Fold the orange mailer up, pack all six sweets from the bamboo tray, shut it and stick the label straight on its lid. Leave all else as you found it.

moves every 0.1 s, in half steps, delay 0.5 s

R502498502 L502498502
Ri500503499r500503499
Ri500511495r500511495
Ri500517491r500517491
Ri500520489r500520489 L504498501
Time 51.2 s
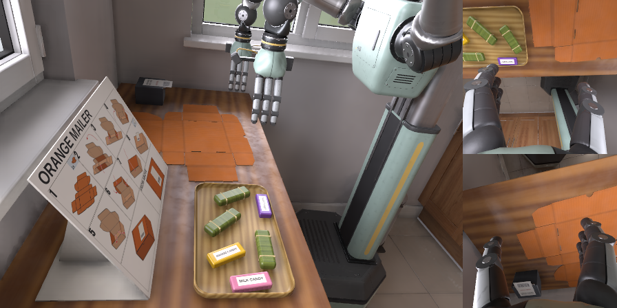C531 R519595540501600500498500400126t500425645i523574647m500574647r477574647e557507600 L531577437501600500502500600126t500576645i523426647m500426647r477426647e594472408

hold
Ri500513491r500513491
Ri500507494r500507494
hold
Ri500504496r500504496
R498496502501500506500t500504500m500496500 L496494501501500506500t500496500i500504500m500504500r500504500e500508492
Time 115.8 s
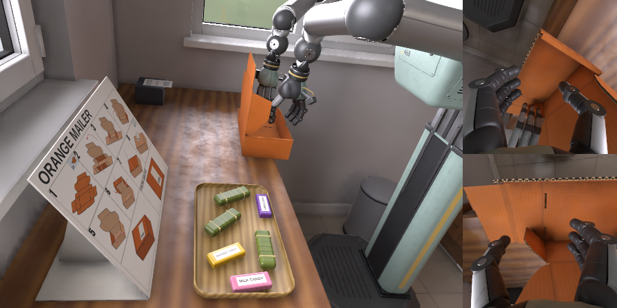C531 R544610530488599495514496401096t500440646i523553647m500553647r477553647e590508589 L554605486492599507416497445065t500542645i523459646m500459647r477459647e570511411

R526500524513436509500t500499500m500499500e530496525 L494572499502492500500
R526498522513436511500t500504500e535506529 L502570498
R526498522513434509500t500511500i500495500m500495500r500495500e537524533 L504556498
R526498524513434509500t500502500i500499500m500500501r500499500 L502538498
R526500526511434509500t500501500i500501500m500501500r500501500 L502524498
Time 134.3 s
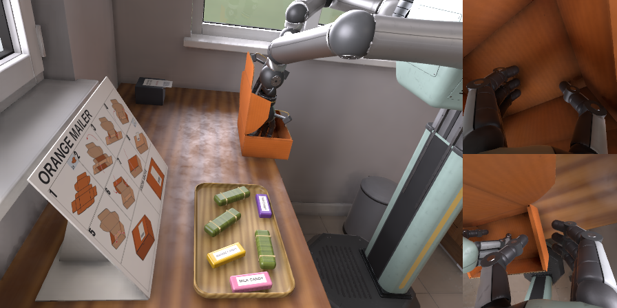C531 R541604532474595485521520596039t500471645i523528647m500528647r477528647e601514600 L539629487497600503446501416066t500543645i523458646m500459647r477459647e570525424

R477486538465550461500e496520496
R467490535467548463500e483518487
R440492529467544463500e451512462 Li500493502
R418494521467540463500e418506429
R405494510469534471500e408502408
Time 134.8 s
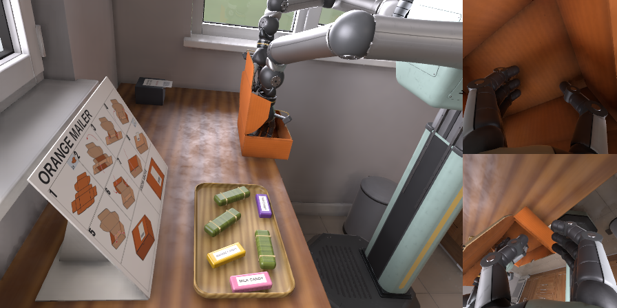C531 R538600543498592461572529563039t500471645i523528647m500528647r477528647e605516603 L539629487497600504446501416066t500543644i523459646m500459647r477459647e570525424

R402494506474530476500e409510393
R427492490482522481500e434520411 Lt500502501i500493502
R465494461491512491500
R502500450496506496500 Lt500502501
R529502459
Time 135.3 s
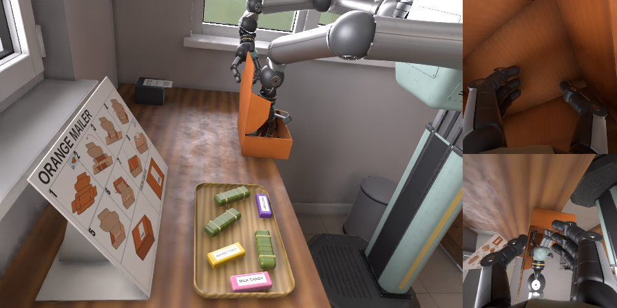C531 R522597551506574433597510520039t500471645i523528647m500528647r477528647e590519590 L539629487497600504446502416066t500543645i523459646m500459647r477459647e570525424

R544500474
R555500481
R558498473
R555498465
R546498456 Lt500501501
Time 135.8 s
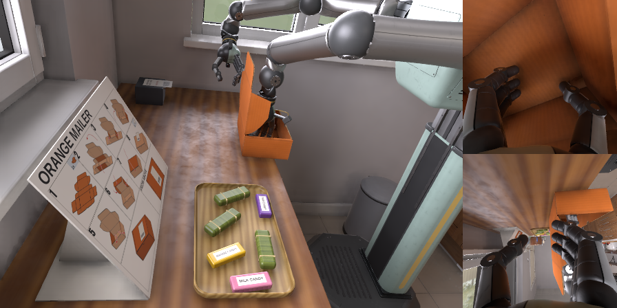C531 R511596543505565424600500506039t500471645i523528647m500528647r477528647e584522583 L539629487497600504446502416066t500542645i523458647m500459647r477459647e570525424

R534500449r500501500
R521500442
R509500441 Lt500501500i500493501
R497500442r500504501
R487502447
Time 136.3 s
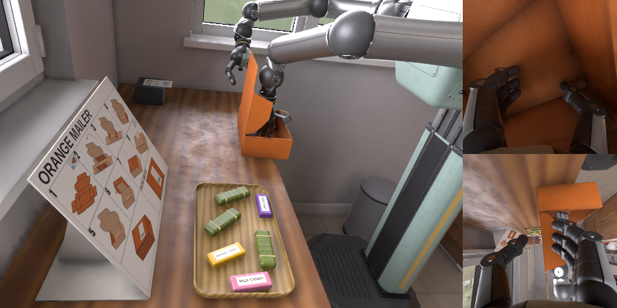C531 R525596537504565424600500506039t500471645i523528647m500528647r477527646e598526598 L539629487497600504446502416066t500543645i523459647m500459647r477459647e570525424

R485502461r500502500
Rr500501500
hold
Rr500499500
R500500498 Li500494502
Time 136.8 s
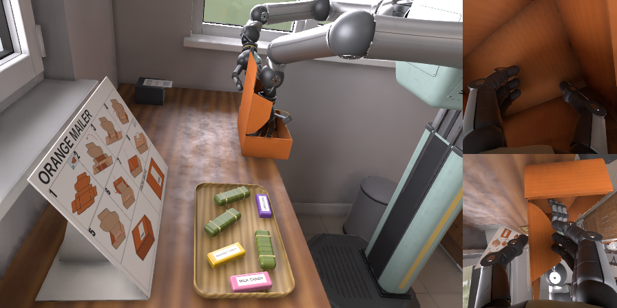C531 R529596522504565424600500506039t500471645i523528647m500528647r477528647e597529597 L539629487497600504446501416066t500543645i523458647m500459647r477459647e570525424

Rr500498500 Lt500501501i500494502
R498500496t500503500i500497500m500496500r500499500
R497500494t500507500i500493500m500492500r500500499 Li500495502
R496500494t500510500i500490500m500489500r500501500
R496500494t500512500i500488500m500488499r500501500
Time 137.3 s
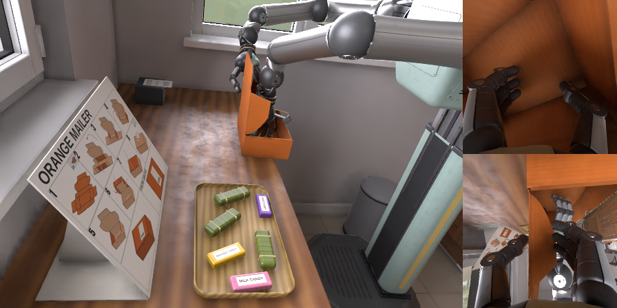C531 R527596519504565424600500506039t500471645i523528647m500528647r477530647e596529596 L539629487497600504446502416066t500543645i523458646m500459647r477459647e570525424

R496500494t500510500i500490500m500494499
R494500495t500499500i500495500m500499499
R495500492t500504498i500499499m500495498r500498500
R495502492t500513494i500495497m500489496r500492498
R496500494t500524489i500490496m500484495r500487497
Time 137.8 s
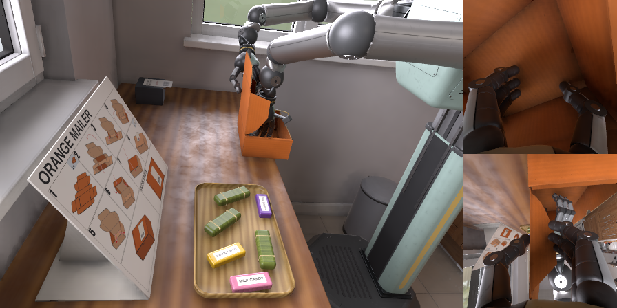C531 R526596518504565424600500506024t500478645i523519647m500520647r477531646e595529595 L539629487497600504446502416066t500543645i523459647m500459647r477459647e570525424

Rt500525488i500489496m500483495r500487497 Li500495501
Ri500490496m500483494r500490498
Rt500515493i500488496m500486495r500493499
Ri500487495m500485494r500495499
Rt500515493i500487495m500484494
